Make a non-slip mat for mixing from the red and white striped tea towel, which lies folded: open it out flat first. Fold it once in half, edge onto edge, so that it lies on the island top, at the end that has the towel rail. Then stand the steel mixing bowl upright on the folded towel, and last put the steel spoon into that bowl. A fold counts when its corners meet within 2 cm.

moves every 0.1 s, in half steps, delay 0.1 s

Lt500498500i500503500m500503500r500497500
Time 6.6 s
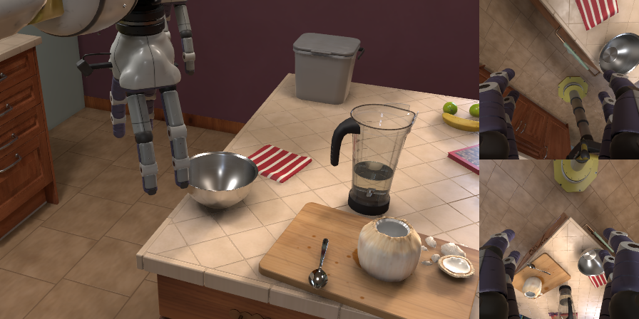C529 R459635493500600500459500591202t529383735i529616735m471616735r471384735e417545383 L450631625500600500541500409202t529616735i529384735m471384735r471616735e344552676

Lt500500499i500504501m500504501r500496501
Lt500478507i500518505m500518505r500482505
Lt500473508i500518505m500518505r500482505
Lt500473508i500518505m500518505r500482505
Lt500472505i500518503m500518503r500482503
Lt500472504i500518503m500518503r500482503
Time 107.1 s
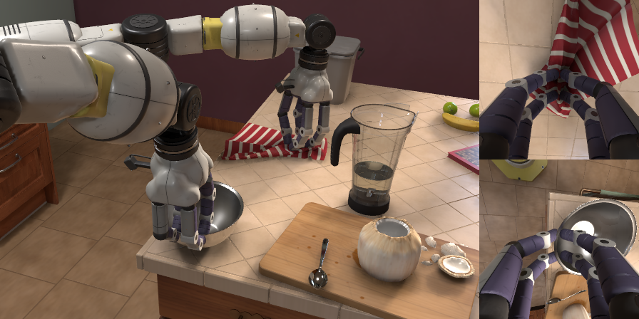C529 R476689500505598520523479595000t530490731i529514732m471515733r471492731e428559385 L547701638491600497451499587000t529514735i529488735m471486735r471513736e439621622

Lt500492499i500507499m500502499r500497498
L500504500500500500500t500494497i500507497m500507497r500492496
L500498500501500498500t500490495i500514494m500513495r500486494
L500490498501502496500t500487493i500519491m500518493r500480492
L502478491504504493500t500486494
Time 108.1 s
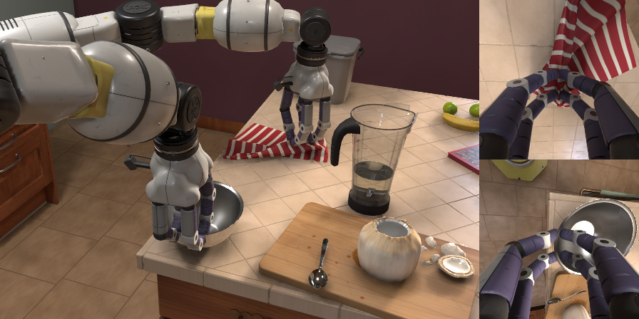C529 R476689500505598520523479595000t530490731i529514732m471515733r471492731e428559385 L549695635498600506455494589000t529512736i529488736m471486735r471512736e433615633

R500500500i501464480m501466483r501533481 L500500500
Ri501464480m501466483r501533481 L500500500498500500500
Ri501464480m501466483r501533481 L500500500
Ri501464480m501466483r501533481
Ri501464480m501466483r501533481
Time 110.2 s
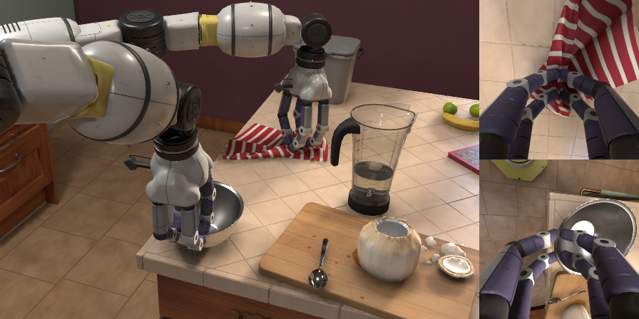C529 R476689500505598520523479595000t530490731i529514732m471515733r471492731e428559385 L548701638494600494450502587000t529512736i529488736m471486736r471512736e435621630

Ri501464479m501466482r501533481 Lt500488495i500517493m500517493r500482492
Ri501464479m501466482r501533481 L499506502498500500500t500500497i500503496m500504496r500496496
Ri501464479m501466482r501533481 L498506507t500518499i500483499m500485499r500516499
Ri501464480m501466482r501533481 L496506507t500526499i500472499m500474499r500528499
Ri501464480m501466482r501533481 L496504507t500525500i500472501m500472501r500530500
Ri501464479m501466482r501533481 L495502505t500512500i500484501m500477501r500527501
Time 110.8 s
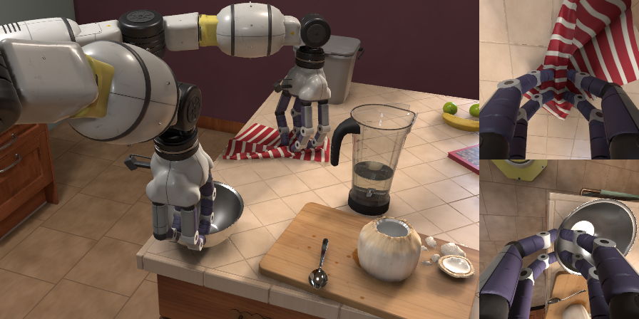C529 R476689500505598520523479595000t530490731i529514732m471515733r471492731e428559385 L547701639494600493450503587038t529533735i529469734m471470734r471527733e435621631

Ri501464479m501466482r501533481 L496504507i500495500m500491500r500519500
Ri501464479m501466482r501533481 L498504507i500499500m500499500r500514501
Ri501464480m501466482r501533481 L497504505m500501500r500512501
Ri501464480m501466482r501533481 L495504505t500494498i500509498m500508498r500494500
Ri501464479m501466482r501533481 L496504507t500487496i500519495m500517496r500480497
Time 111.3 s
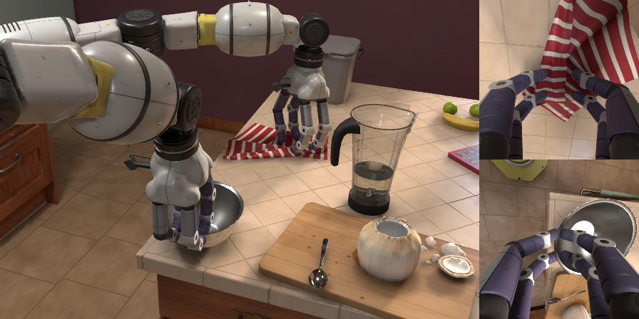C529 R476689500505598520523479595000t530490731i529514732m471515733r471492731e428559385 L546701640494600493451503587054t529540735i529460735m471457734r471548733e434621632

Ri501464479m501466482r501533481 L496504507498500499500t500481494i500528491m500526492r500470493
Ri501464479m501466482r501533481 L497502505t500506502i500491502m500496502r500499502
Ri501464480m501466482r501533481 L496500507i500482505
Ri501464480m501466482r501533481 L497498503r500515505
Ri501464480m501466482r501533481 L497502505r500510503
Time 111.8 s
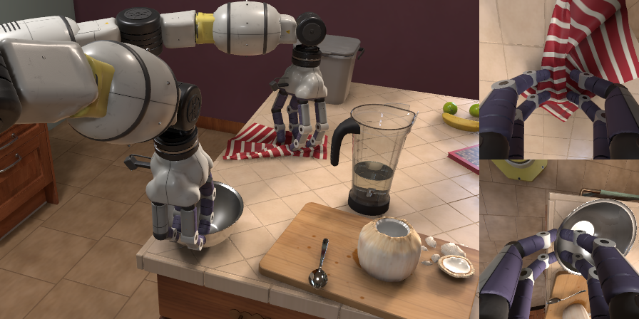C529 R476689500505598520523479595000t530490731i529514732m471515733r471492731e428559385 L545701642495600493451504587049t529538734i529464734m471463734r471534733e432621636

Ri501464479m501466482r501533481 L496502507i500498500r500507502
Ri501464479m501466482r501533481 L496496509r500508502
Ri501464480m501466482r501533481 L496488507500500502500
Ri501464480m501466482r501533481 L497478503504500501500
Ri501464480m501466482r501533481 L500474498508500500500r500499500
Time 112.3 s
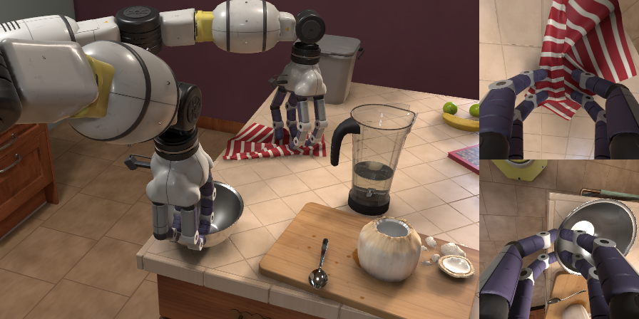C529 R476689500505598520523479595000t530490731i529514732m471515733r471492731e428559385 L544699643495600494451502587054t529540735i529460735m471460734r471543735e431619637

Ri501464479m501466482r501533481 L500476498506500499500r500497500
Ri501464479m501466482r501533481 L500486500501500498500r500497499
Ri501464480m501466482r501533481 L499496502
Ri501464480m501466482r501533481
Ri501464479m501466482r501533480
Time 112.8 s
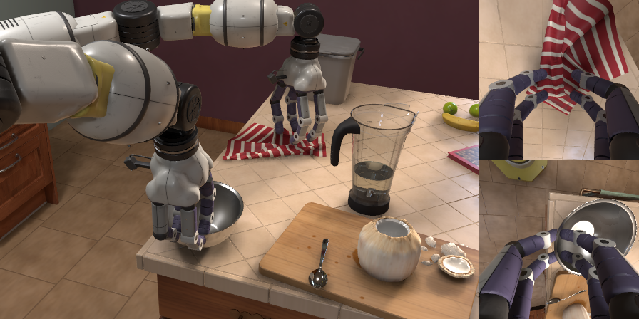C529 R476689500505598520523479595000t530490731i529514732m471515733r471492731e428559385 L544695643496600497451501587055t529540735i529460735m471460735r471540734e430616640

Ri501464479m501466482r501533481
Ri501464479m501466482r501533481
Ri501464480m501466482r501533481 L500504498500498502500
Ri501464480m501466482r501533481 L498510499501494504500
Ri501464479m501466482r501533480 L495518497503492505500
Ri501464479m501466482r501533480 L496522499503492505500
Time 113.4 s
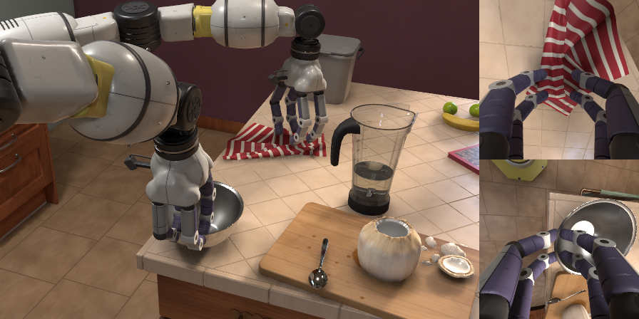C529 R476689500505598520523479595000t530490731i529514732m471515733r471492731e428559385 L544696643495600497449500586055t529540735i529460735m471460735r471540734e431617638

Ri501464479m501466482r501533481 L496520499501494504500
Ri501464479m501466482r501533481 L498516500
Ri501464480m501466482r501533481 L500510500500500502500
Ri501464480m501466482r501533481 L500506498
Ri501464479m501466482r501533480
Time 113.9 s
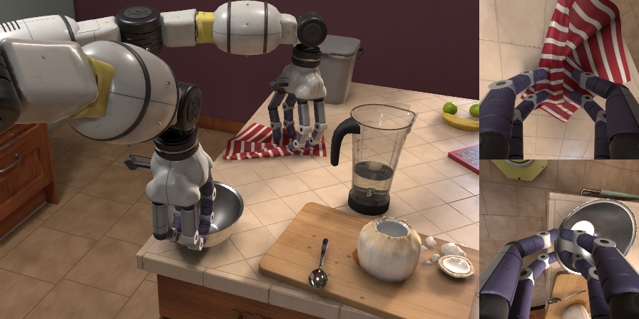C529 R476689500505598520523479595000t530490731i529514732m471515733r471492731e428559385 L543701643491600497445498584055t529540735i529460735m471460734r471540734e433620635

Ri501464479m502466482r501533481
Ri501464479m502466482r501533481
Ri501464480m502466482r501533481 Lm500499501
Ri501464480m502466482r501533481 L500502500t500495500i500505500m500504500r500496500
Ri501464480m502466482r501533481 L501502498
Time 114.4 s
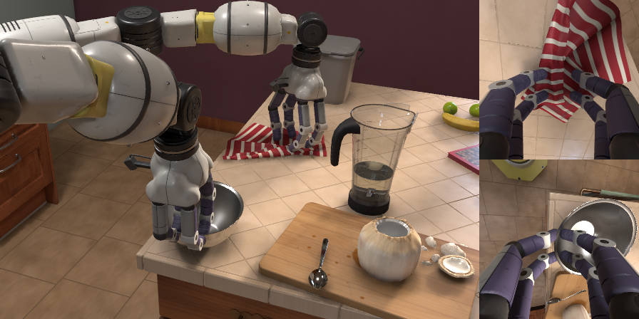C529 R476689500505598520523479595000t530490731i529514732m471515733r471492731e428559385 L543701643492600498445497584054t529540735i529460735m471461734r471540734e433620635

Ri501464479m502466482r501533481 L503504495t500495500i500505500m500505500r500496500
Ri501464479m502466482r501533481 L503502495t500495500i500505500m500504500r500496500
Ri502464479m502466482r501533481 L503502495t500495500i500505500m500504500r500496500
Ri502464480m502466482r501533481 L503502495t500495500i500505500m500504500r500496500
Ri502464480m502466482r502533481 L502502493t500495500i500505500m500504501r500496501
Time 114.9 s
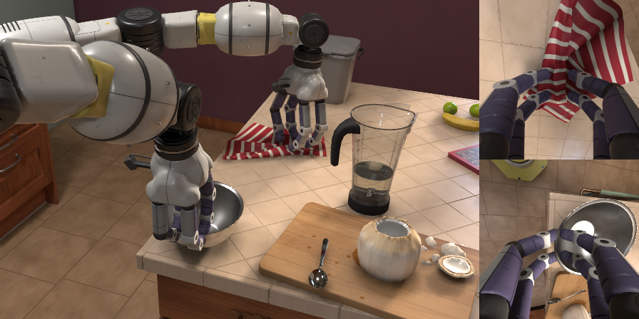C529 R476689500505598520523479595000t530490731i529514732m471515733r471492731e428559385 L544701641492600498445497584037t529531735i529468735m471468734r471534734e434620633

Ri502464479m502466482r502533481 L503502495502500501500t500495500i500505500m500503501r500496501
Ri502464479m502466482r502533481 L505502495t500495500i500505500m500503501r500495500
Ri502464479m502466482r502533481 L504502493t500495500i500505500m500504500r500494500
Ri502464480m502466482r502533481 L504502493t500495500i500505500m500504500r500494500
Ri502464480m502466482r502533481 L503502495t500495500i500505500m500504501r500495500
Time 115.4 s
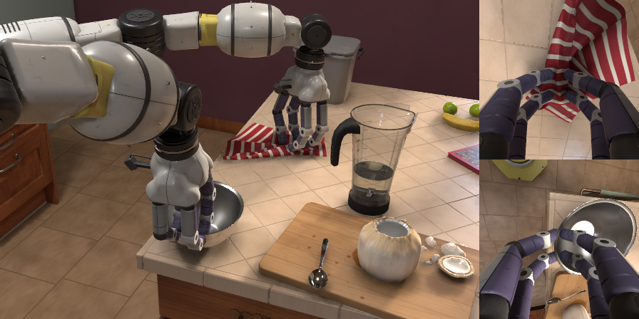C529 R476689500505598520523479595000t530490731i529514732m471515733r471492731e428559385 L545701640491600498445496584022t529523735i529475735m471474734r471527735e435620630

Ri502464479m502466482r502533481 L503502495t500495500i500505500m500504501r500494500
Ri502464479m502466482r502533481 L505502495502500501500t500495500i500505500m500504501r500494500
Ri502464479m502466482r502533481 L505502495t500495500i500505500m500505500r500494500
Ri502464479m502466482r502533481 L504502493t500495500i500505500m500505500r500494500
Ri502464479m502466482r502533481 L503502495502500501500t500495500i500505500m500504500r500494499
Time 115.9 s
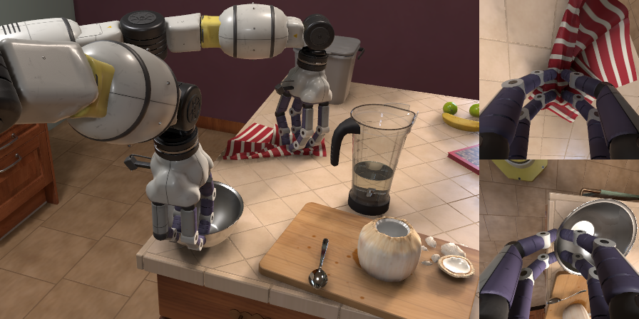C529 R476689500505598520523479595000t530490731i529514732m471515733r471492731e428559385 L546701638491600499445495584005t529514735i529483735m471483734r471517735e437621626

Ri502464479m502466482r502533481 Lt500495500i500505500m500504501r500494500
Ri502464479m502466482r502533481 L501502496t500495500i500505500m500504501r500494500
Ri502464480m502466482r502533481 Lt500494500i500506500m500504501r500495500
Ri502464480m502466482r502533481 L500502500t500494499i500507499m500505500r500494499
Ri502464479m502466482r502533481 Lt500498499i500503499m500502500r500492499
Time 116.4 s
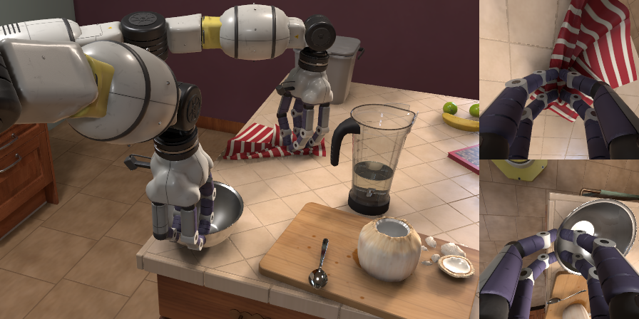C529 R476689500505598520523479595000t530490731i529514732m471515733r471492731e428559385 L547700637490600500445495584000t529511737i529486737m471487736r471513736e438621624

Ri502464479m502466482r502533481 Lt500494497i500507497m500505498r500494497
Ri502464479m502466482r502533481 L500502500500500500500t500490496i500512495m500510496r500489495
Ri502464479m502466482r502533481 L503496497499500494500t500487495i500517493m500515494r500485493
Ri502464479m502466482r502533481 L502486489500502490500t500486494i500519492m500517493r500483492
Ri502464480m502466482r502533481 L497474480503508487500e463462575
Ri502464479m502466482r502533481 L498468466505518488500
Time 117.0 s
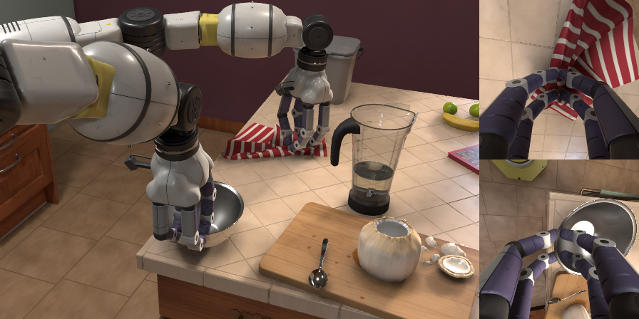C529 R476689500505598520523479595000t530490731i529514732m471515733r471492731e428559384 L547700637494600501446496584000t529510736i529486736m471487735r471513736e434618632

Ri502464479m502466482r502533481 L495470454511526495500
Ri502464479m502466482r502533481 L494478448515530501500
Ri502464480m502466482r502533481 L495484446517530504500
Ri502464480m502466482r502533481 L495488446521530503500
Ri502464479m502466482r502533481 L497492445523528503500
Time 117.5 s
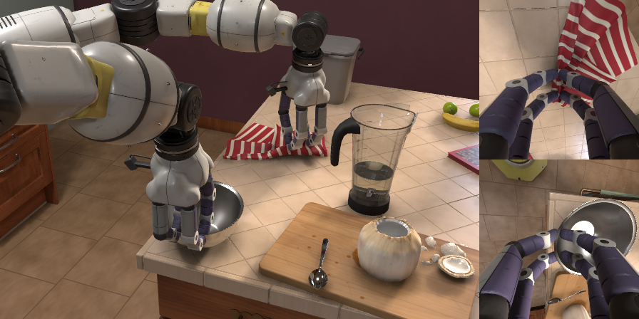C529 R476688500505598520523479595000t530490731i529514732m471515733r471492731e428559385 L546693624500599517469484594000t529510736i529486736m471487735r471513736e431608635

Ri502464479m502466482r502533481 L497494445525526502500
Ri502464479m502466482r502533481 L495498446527526500500
Ri502464480m502466482r502533481 L495500448526524498500
Ri502464480m502466482r502533481 L495500448526524498500
Ri502464479m502466482r502533481 L495504448528524495500
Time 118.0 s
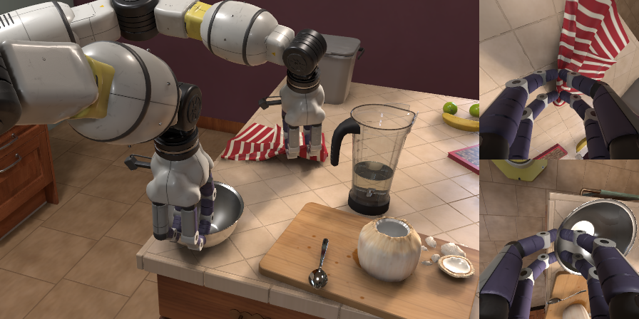C529 R476688500505598520523479595000t530490731i529514732m471515733r471492731e428559385 L545691610509591540492460591000t529510736i529486736m471487735r471513736e433603628

Ri502464479m502466482r502533481 L495508448529522493500
Ri502464479m502466482r502533481 L494508452529520491500
Ri502464480m502466482r502533481 L494508452526520489500
Ri502464480m502466482r502533481 L493508456525520492500
Ri502464479m502466482r502533481 L494508466517514496500
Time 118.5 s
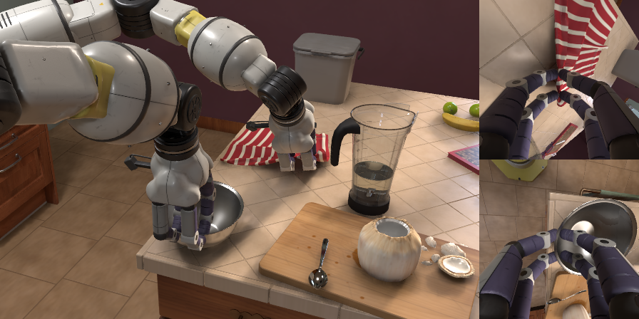C529 R476689500505598520523479595000t530490731i529514732m471515733r471492731e428559385 L545692598527575560505437577000t529510736i529486736m471487735r471513736e435599620

Ri502464479m502466482r502533481 L499504478512510497500
Ri502464480m502466482r502533481 L500502492
Ri502464480m502466482r502533481
Ri502464480m502466482r502533481
Ri502464479m502466482r502533481
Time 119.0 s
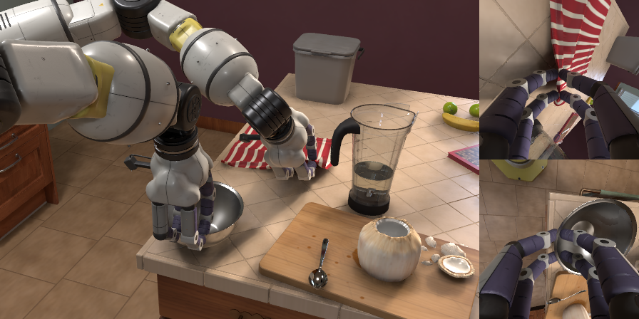C529 R476689500505598520523479595000t530490731i529514732m471515733r471492731e428559385 L544693594532570564509430571000t529510736i529486736m471487735r471513736e436599618

Ri502464480m502466482r502533481
Ri502464480m502466482r502533481
Ri502464480m502466482r502533481 L500500498
Ri502464480m502466482r502533481 L501500494501500498500
Ri502464480m502466482r502533481 L503498489501502496500
Ri502464480m502466482r502533481 L504498483502504493500
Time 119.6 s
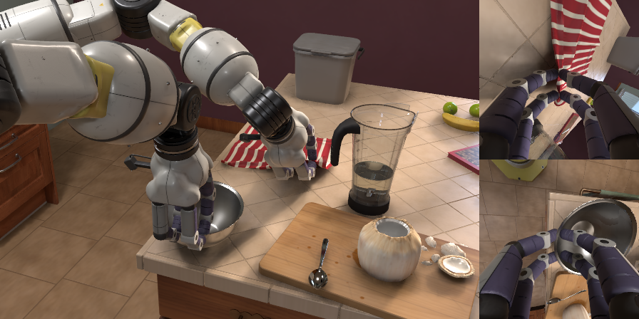C529 R476689500505598520523479595000t530490731i529514732m471515733r471492731e428559385 L545693593532570564508431571000t529510736i529486736m471487735r471513736e436599618

Ri502464480m502466482r502533481 L504498481502504493500
Ri502464480m502466482r502533481 L504500483501502494500
Ri502464480m502466482r502533481 L504500491501502496500
Ri502464480m502466482r502533481 L501500498
Ri502464480m502466482r502533481 Le499490496
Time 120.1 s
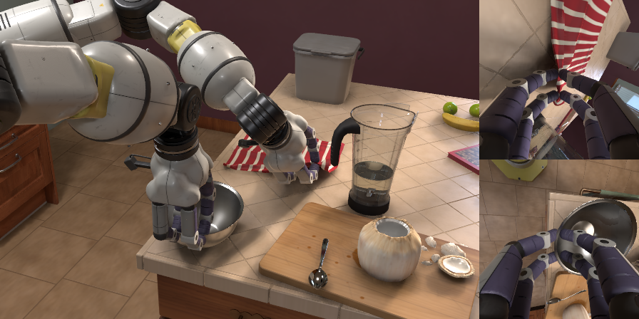C529 R476689500505598520523479595000t530490731i529514732m471515733r471492731e428559385 L546693589538567564506429570000t529510736i529486736m471487735r471513736e437599616

Ri502464480m502466482r502533481
Ri502464480m502466482r502533481
Ri502464480m502466482r502533481
Ri502464480m502466482r502533481
Ri502464480m502466482r502533481
Ri502464480m502466482r502533481
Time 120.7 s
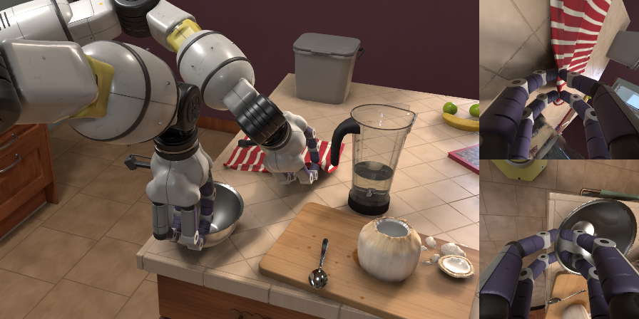C529 R476689500505598520523479595000t530490731i529514732m471515733r471492731e428559385 L546692589538567564507429570000t529510736i529486736m471487735r471513736e436597615

Ri502464480m502466482r502533481 Lt500490495i500515493m500513494r500486493
Ri502464480m502466482r502533481 L500500498t500504497i500500496m500498497r500501496
Ri502464480m502466482r502533481 Lt500520498i500483498m500482499r500518498
Ri502464480m502466482r502533481 Lt500526500i500477500m500476501r500524500
Ri502464480m502466482r502533481 Lt500521501i500478502m500478502r500522502
Ri502464480m502466482r502533481 Li500489501m500489500r500511501
Ri502464480m502466482r502533481 Li500497500
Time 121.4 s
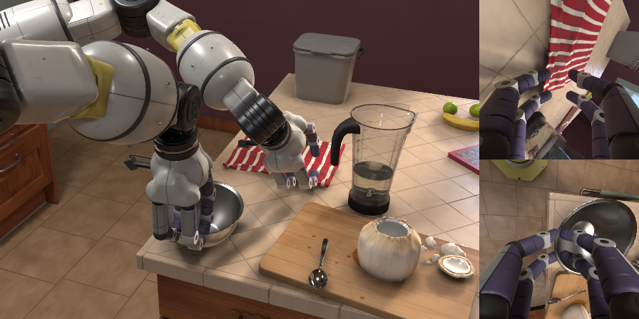C529 R476689500505598520523479595000t530490731i529514732m471515733r471492731e428559385 L546692589538567564507429570046t529536735i529464735m471465735r471535735e436597615

Ri502464480m502466482r502533481
Ri502464480m502466482r502533481 L500500498
Ri502464480m502466482r502533481 L499502496
Ri502464480m502466482r502533481 L499502496
Ri502464480m502466482r502533481 L499502496
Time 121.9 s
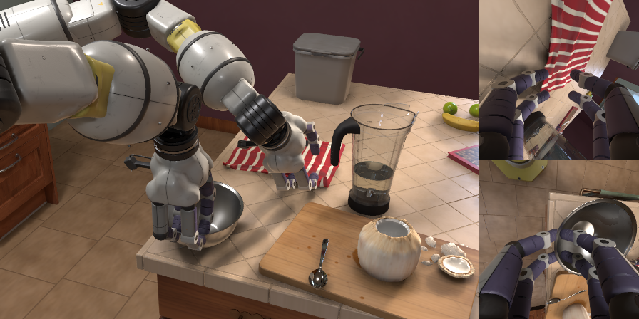C529 R476689500505598520523479595000t530490731i529514732m471515733r471492731e428559385 L546693588538567564507429570048t529537735i529463735m471463734r471537735e437597615

Ri502464480m502466482r502533481 L499502494
Ri502464480m502466482r502533481 L499502494
Ri502464480m502466482r502533481 L499496494498500500500
Ri502464480m502466482r502533481 L498486492494500501500
Ri502464480m502466482r502533481 L496472491489502505500
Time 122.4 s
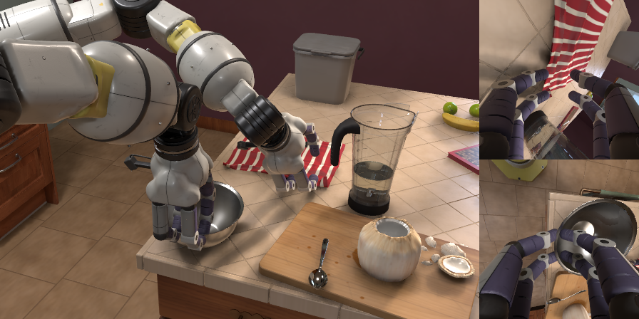C529 R476689500505598520523479595000t530490731i529514732m471515733r471492731e428559385 L545692587538568563507430571048t529537735i529463735m471463734r471537735e436597615

Ri502464480m502466482r502533481 L495460489483504506500
Ri502464480m502466482r502533481 L498460492483504506500
Ri502464480m502466482r502533481 L499468494487504505500
Ri502463480m502465482r502533481 L499482496490502502500
Rt498519491i502464480m502466482r502533481
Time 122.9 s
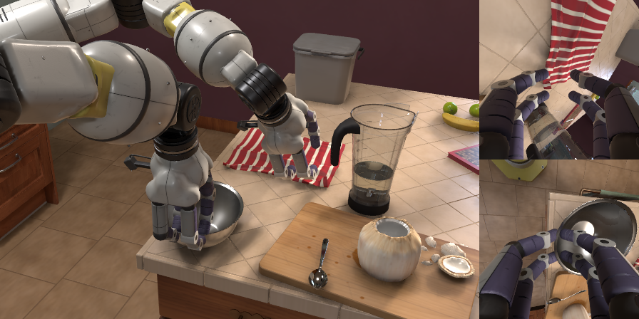C529 R476689500505598520523479595000t530490731i529514732m471515733r471492731e428559385 L544684584537576553512440579048t529537735i529463735m471463734r471537735e433593621

Ri502464480m502466482r502533481
Ri502464480m502466482r502533481
Ri502464480m502465482r502533481
Ri502464480m502465482r502533481 L499500504499500502500
Ri502464480m502466482r502533481 L499502513495502505500
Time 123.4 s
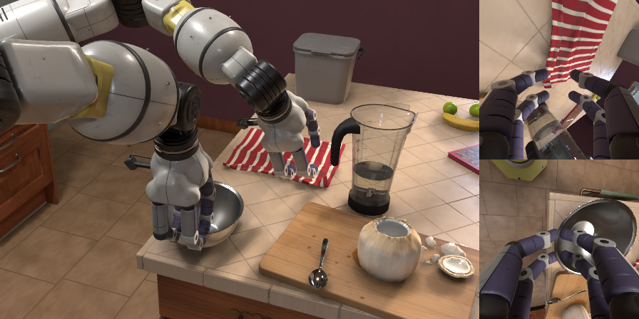C529 R476688500505598520523479595000t530490731i529514732m471515733r471492731e428559385 L544683584537577552512441580048t529537735i529463735m471463734r471537735e433593622

Ri502464480m502466482r502533481 L498504525488506509500
Ri502464480m502465482r502533481 L495506540481508515500
Ri502464480m502465482r502533481 L493506549476508520500
Ri502464480m502465482r502533481 L492508553474510521500
Ri502464480m502466482r502533481 L492508553474510521500
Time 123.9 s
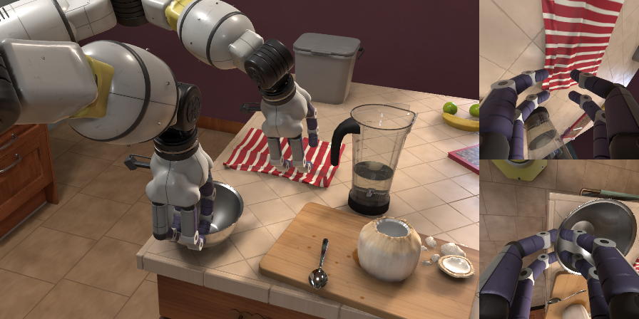C529 R476689500505598520523479595000t530490731i529514732m471515733r471492731e428559385 L542685592528588538524455586048t529537735i529463735m471463734r471537735e429595633

Ri502464480m502465482r502533481 L493508555474510521500
Ri502464480m502465482r502533481 L494510553474510521500
Ri502464480m502465482r502533481 L496514552476508520500
Ri502464480m502466482r502533481 L501522547478506520500
Ri502464480m502465482r502533481 L507534544478504518500
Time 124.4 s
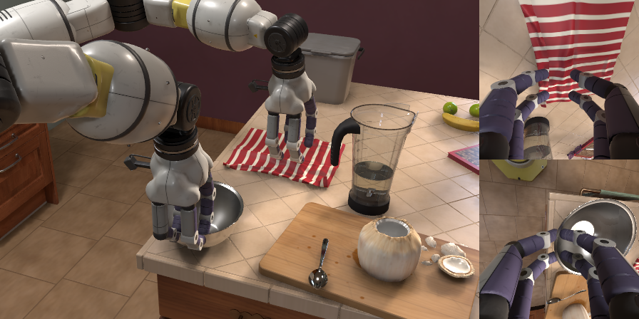C529 R476688500505598520523479595000t530490731i529514732m471515733r471492731e428559385 L540689605511599513539484591048t529537735i529463735m471463734r471537735e424603645

Ri502464480m502465482r502533481 L510544535481502515500
Ri502464480m502465482r502533481 L511546530484500512500
Ri502464480m502465482r502533481 L509540518491500506500
Ri502464480m502465482r502533481 L507530511499500502500
Ri502464480m502465482r502533481 L503520503502500500500
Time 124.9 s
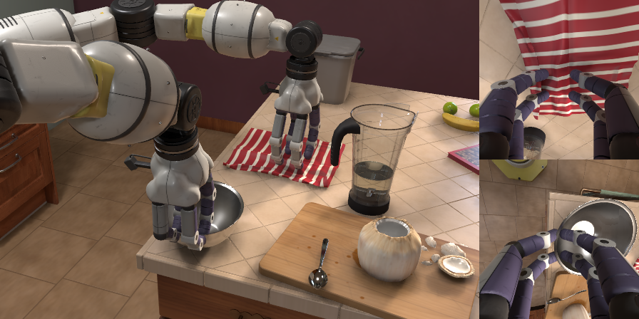C529 R476688500505598520523479595000t530490731i529514732m471515733r471492731e428559385 L542700613498600496542504591048t529537735i529463735m471463734r471537735e428614643

Ri502464480m502465482r502533481 L502512500
Ri502464480m502465482r502533481 L500506500
Ri502464480m502465482r502533481 L500506500
Ri502464480m502465482r502533481
Ri502464480m502465482r502533481
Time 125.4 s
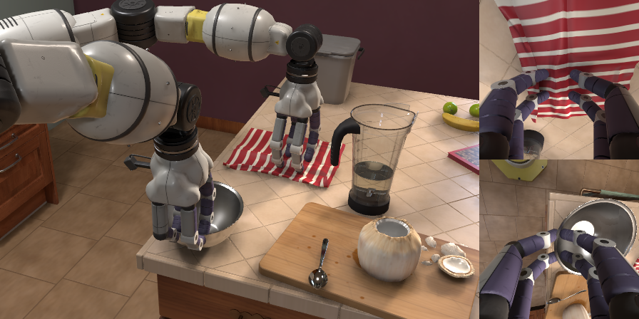C529 R476688500505598520523479595000t530490731i529514732m471515733r471492731e428559385 L542701613499600498542503591048t529537734i529463735m471463734r471536734e428615642

Ri502464480m502465482r502533481 L500506500498500500500
Ri502464480m502465482r502533481 L500506498t500514500i500488500m500488500r500514500
Ri502464480m502465482r502533481 L497506495t500529500i500476500m500476501r500530500
Ri502464480m502465482r502533481 L497506495t500545498i500466499m500467500r500546498
Ri502464480m502465482r502533481 L497506495t500554496i500463500m500463500r500557496
Ri502464480m502465482r502533481 L497506495t500544495i500467500m500468500r500557493e498494500
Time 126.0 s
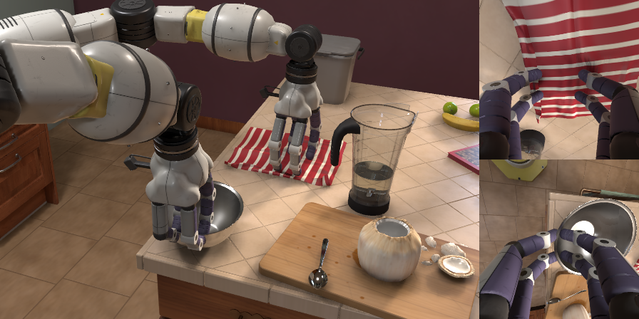C529 R476688500505598520523479595000t530490731i529514732m471515733r471492731e428559385 L542701612499600497542503591098t529565734i529442735m471441735r471561734e428615643

Ri502464480m502465482r502533481 L497504495t500513500r500543492
Ri502464480m502465482r502533481 L497502495t500493503i500486499m500490499r500517497
Ri502464480m502465482r502533481 L497502495500500500500t500488504i500495499r500485505
Ri502464480m502465482r502533481 L499500494t500492502i500499499r500475507
Ri502464480m502465482r502533481 L498502492t500494502i500501500r500478506
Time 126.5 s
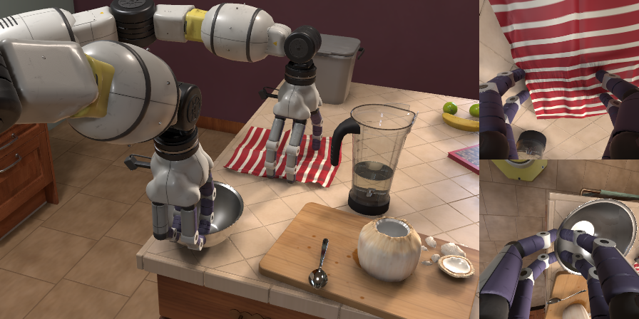C529 R476688500505598520523479595000t530490731i529514732m471515733r471492731e428559385 L541702611499600498542502591162t529595734i529407734m471409734r471608731e428614643

Ri502464480m502465482r502533481 L498504492t500490501i500510501m500510501r500487504
Ri502464480m502465482r502533481 L497504495t500480501i500526502m500527501r500476504
Ri502464480m502465482r502533481 L497504495498500500500t500470500i500542500m500543499r500460502
Ri502464480m502465482r502533481 L496506493t500475499i500536498m500536498r500461500
Ri502464480m502465482r502533481 L496506493t500516499i500478499m500477499r500512498
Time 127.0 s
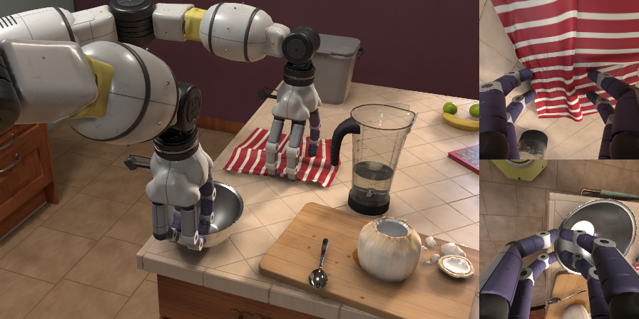C529 R476688500505598520523479595000t530490731i529514732m471515733r471492731e428559385 L541701609500600499542501591115t529573735i529432736m471434735r471578736e427613643

Ri502464480m502465482r502533481 L497506495t500528500i500463500m500461501r500533498
Ri502464480m502465482r502533481 L495506495m500464500r500540497
Ri502464480m502465482r502533481 L495506495i500486498r500526495
Ri502464480m502465482r502533481 L497504495i500496499r500514497
Ri502464480m502465482r502533481 L497502495r500501500
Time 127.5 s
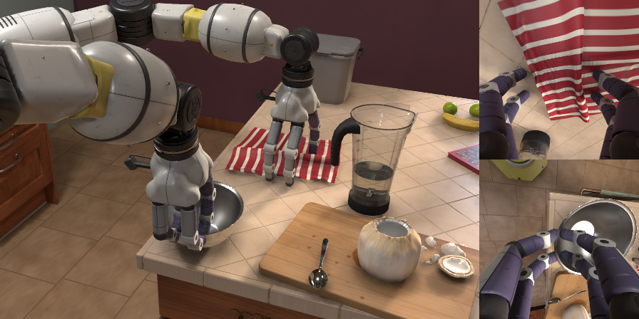C529 R476688500505598520523479595000t530490731i529514732m471515733r471492731e428559385 L540702607500600499542501591156t529591735i529410735m471410735r471600733e427613644

Ri502464480m502465482r502533481 L497502495r500490503
Ri502464480m502465482r502533481 L496502493t500498500r500487503
Ri502464480m502465482r502533481 L496502493
Ri502464480m502465482r502533481 L496502493t500497500r500493501
Ri502464480m502465482r502533481 L497502495r500494501
